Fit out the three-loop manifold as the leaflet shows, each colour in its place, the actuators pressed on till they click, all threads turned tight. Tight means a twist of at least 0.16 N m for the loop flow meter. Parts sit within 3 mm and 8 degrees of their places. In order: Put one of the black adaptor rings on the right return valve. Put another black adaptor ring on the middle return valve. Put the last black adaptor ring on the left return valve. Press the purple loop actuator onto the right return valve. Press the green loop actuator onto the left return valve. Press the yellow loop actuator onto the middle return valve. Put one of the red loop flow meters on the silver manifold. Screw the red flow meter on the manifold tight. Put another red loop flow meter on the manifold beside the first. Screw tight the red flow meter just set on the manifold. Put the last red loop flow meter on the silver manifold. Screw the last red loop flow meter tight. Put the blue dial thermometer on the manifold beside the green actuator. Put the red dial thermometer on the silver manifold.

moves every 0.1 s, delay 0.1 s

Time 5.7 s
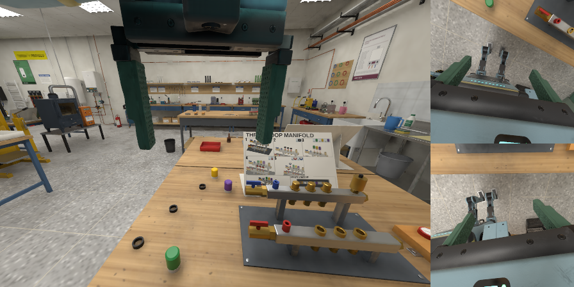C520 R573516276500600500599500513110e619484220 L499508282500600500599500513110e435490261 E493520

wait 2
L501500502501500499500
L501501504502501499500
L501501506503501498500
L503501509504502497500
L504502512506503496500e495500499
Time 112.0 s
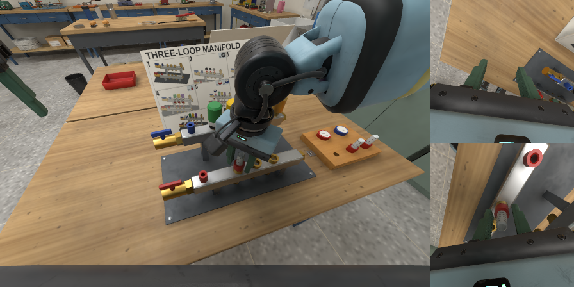C548 R516569298500600500410500544035e590497285 L419533296500600500582500557056e367514252 E500549

R500500500501449500500
R500500500501448500500
R500500500501449500500e502510504
R500500500500449500500
R500500500500449500500
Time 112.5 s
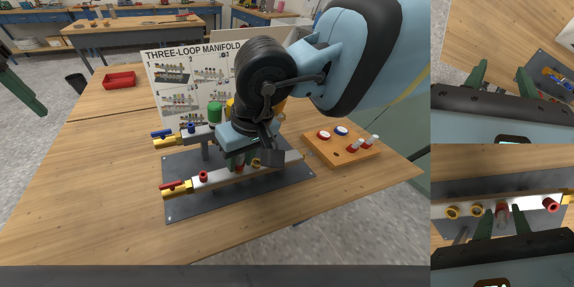C548 R516569298500600500413500450035e592504288 L419533296500600500582500557056e367514252 E500549

R500500500501449501500
R500501500501448501500e502510503
R500501500500448500500
R500500500500449500500
R500500500501449500500e501510503
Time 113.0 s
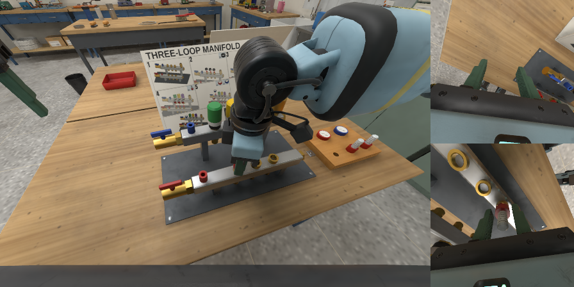C548 R516569298500600500494500400035e593510290 L419533296500600500582500557056e367514252 E500549

R500500500501449501500
R500500500500449500500
R500500500500449500500e500507502
R500500500501449501500
R500500500501448500500
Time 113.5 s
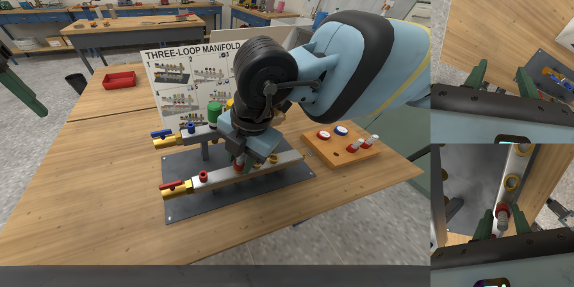C548 R516569298500600500579500439035e593516292 L419533296500600500582500557056e367514252 E500549

R500500500501448500500
R500500500500449500500e499507502
R500500500500451500500
R499500500500469500500
R500501500500489500500
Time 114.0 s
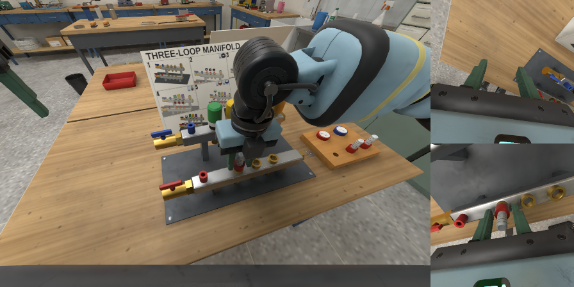C548 R516569298500600500596500527035e593521293 L419533296500600500582500557056e367514252 E500549

hold
hold
R500500500500500500483
hold
hold
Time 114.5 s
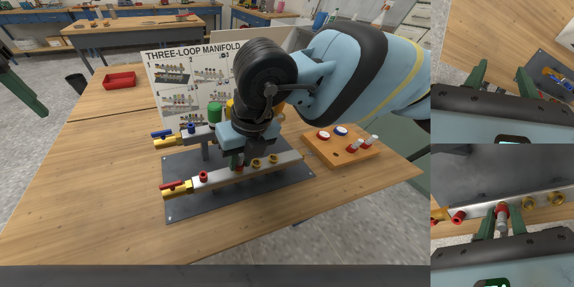C548 R516569298500600500595500532026e593522293 L419533296500600500582500557056e367514252 E500549

hold
R500500500500503500500
R500500500500520500500
R500500500500540500500e500492498
R500500500499550500500
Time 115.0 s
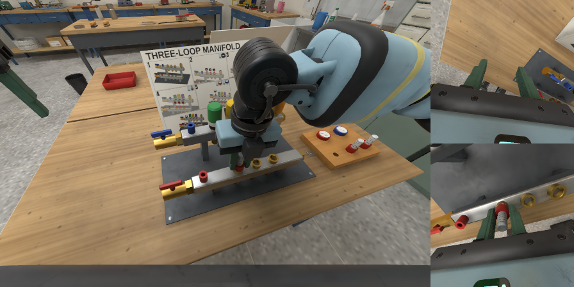C548 R516569298500600500599500510025e593521293 L419533296500600500582500557056e367514252 E500549

R500500500499552500500e501489497
R500500500499552500500
R500500500499551499500
R500500500499552499500
R499500500499553500500e500489497
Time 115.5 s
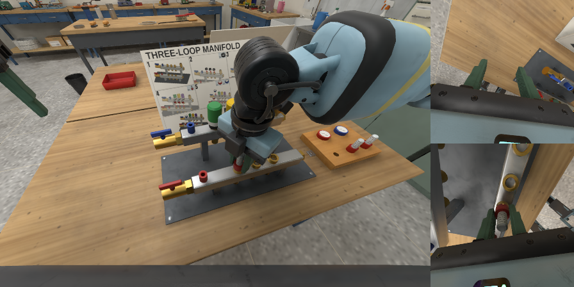C548 R516569298500600500563500423025e593516292 L419533296500600500582500557056e367514252 E500549

R499500500499552500500
R499500500499551500500
R499500500499552500500e498489497
R499500500498552500500
R499500500498552500500
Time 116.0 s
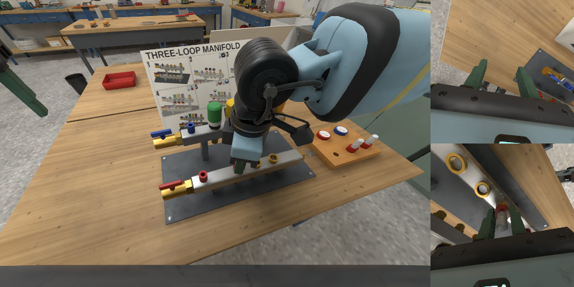C548 R516569298500600501470501405025e593510290 L419533296500600500582500557056e367514252 E500549

R499500501499552500500e498488496
R499500501499552500500
R499500501499553500500
R499500501499552500500e498487495
R499500501499552500500
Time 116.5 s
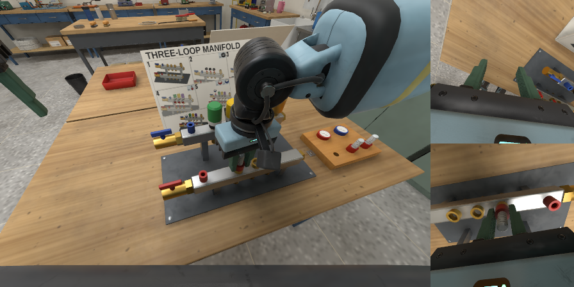C548 R516569298500600500404501474025e592504288 L419533296500600500582500557056e367514252 E500549

R500500501499552500500
R500500501499552500500
R500500501499553500500e496484493
R500500501500551500500
R500500500500533500500
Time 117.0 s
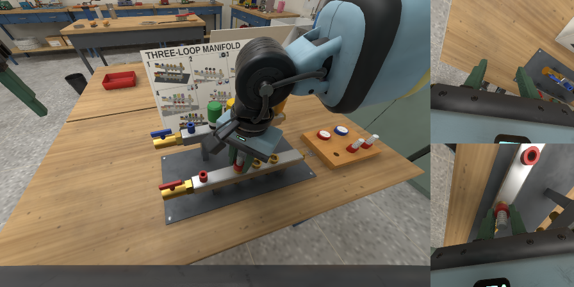C548 R516569298500600500424500565026e590497285 L419533296500600500582500557056e367514252 E500549

R499500500500513500500
hold
hold
R500500500500516500500
R500500500499528500500
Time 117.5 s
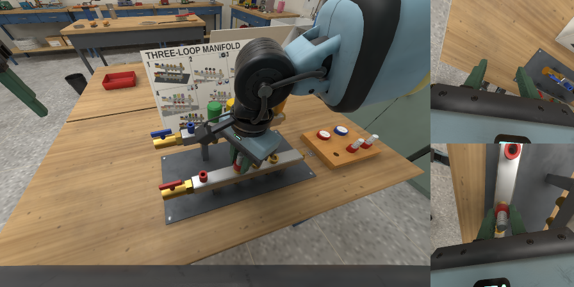C548 R516569298500600500441500580026e589494284 L419533296500600500582500557056e367514252 E500549

R500500500499521500500
R500500500500508500500
hold
hold
R500500500500501500515
hold
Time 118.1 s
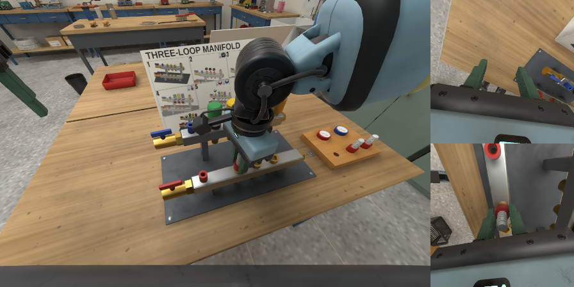C548 R516569298500600500462500592025e588492283 L419533296500600500582500557056e367514252 E500549

hold
hold
R500493500
R500481501
R505470502500490500500e511500496
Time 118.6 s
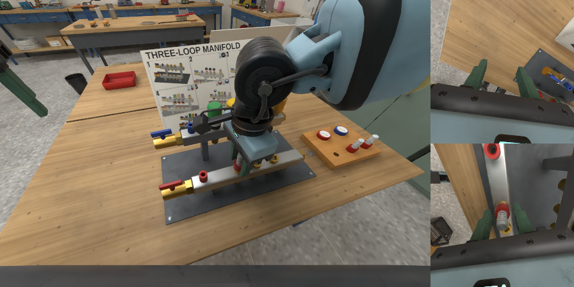C548 R516568298500600500462500593040e589492282 L419533296500600500582500557056e367514252 E500549

R514465504501473500500e523517502
R528474508501462500500e532525501
R542491512500457500500
R549503514500455500500
R550508514501456500500
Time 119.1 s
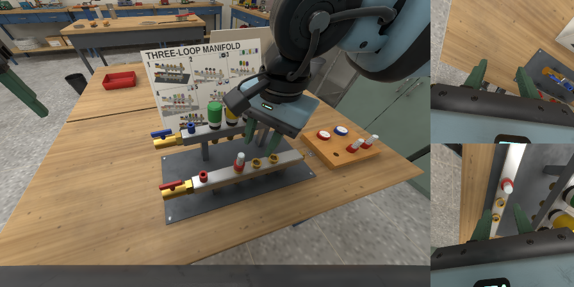C548 R528555301500600500421500562040e602500281 L419533296500600500582500557056e367514252 E500549

R548509513501457500500
R546509513500459499500e530514481
R544509513501460499500e526511480
R544508512501460500500e526516480
R546509512500459500500e524519481
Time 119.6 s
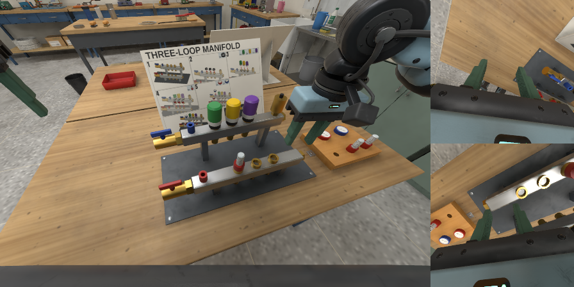C548 R554559309500600500401500486040e621511271 L419533296500600500582500557056e367514252 E500549

R547509514501458499500e521517481
R546510513501459499500e519516481
R545509513501459500500e516513482
R544509512500460500500
R544509512500460499500
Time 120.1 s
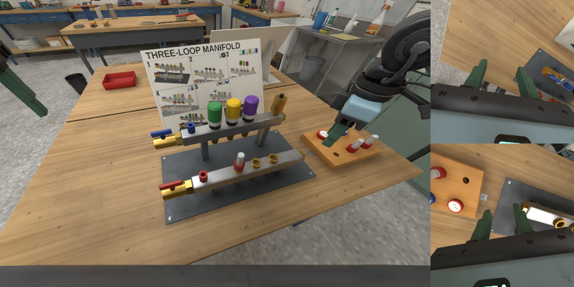C548 R580565316499600500440500420040e633520261 L419533296500600500582500557056e367514252 E500549

R544509512501460499500
R544509513501461499500
R545510513501461499500
R544511512500463500500
R535512509500477500500e503503494
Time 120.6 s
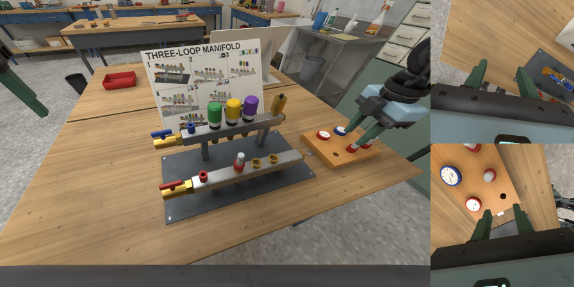C548 R604570323500600500511500401040e638526254 L419533296500600500582500557056e367514252 E500549

R523511506500492499500
R511506504
hold
hold
hold
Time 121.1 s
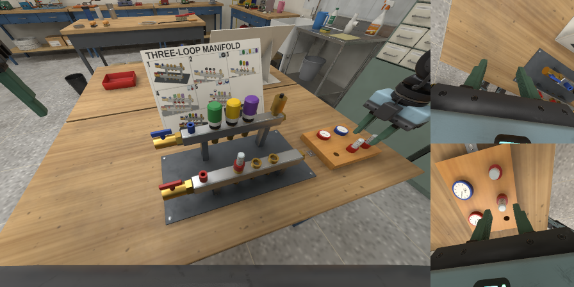C548 R615574326500600500531500405040e639527253 L419533296500600500582500557056e367514252 E500549

R501508500
R501516500
R501523499
R501525500
R501521500
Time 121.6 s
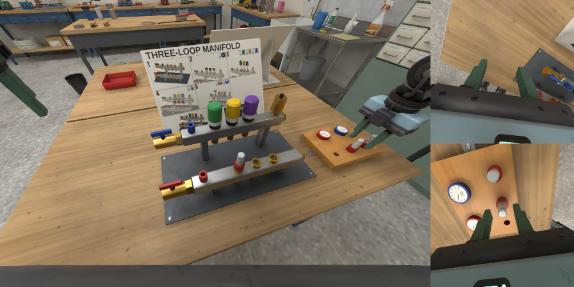C548 R616580326500600500531499405040e639529253 L419533296500600500582500557056e367514252 E500549

R500515500
R500508499
hold
R500500500
hold
